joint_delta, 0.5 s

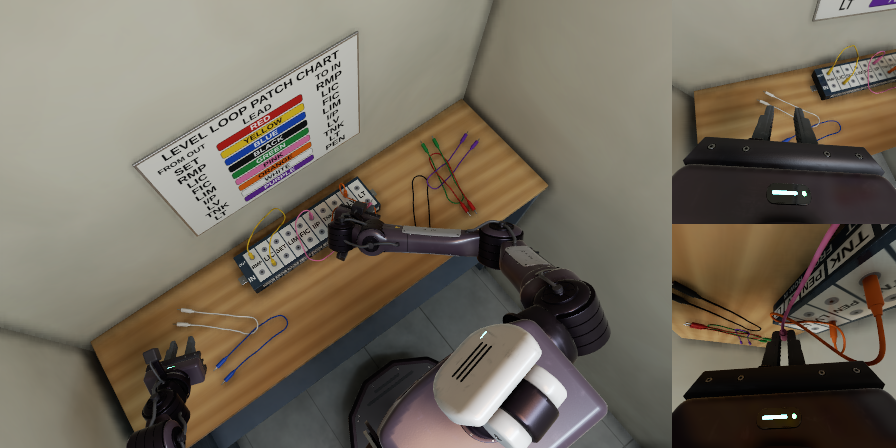R joints 39 21 -63 79 1 -100 101, 576 -183 82, 34 -63 -70, 83 55 -8, 9. L joints 107 102 -117 118 -36 -4 -98, 497 385 236, 67 -24 -70, -34 -94 0, 29. Torso joints 860. Base. Camera 140 148 1319, 34 -17 -93, -57 -82 -5

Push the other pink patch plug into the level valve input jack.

R442545589630284517204491 L500500500499500500500500 B500500500
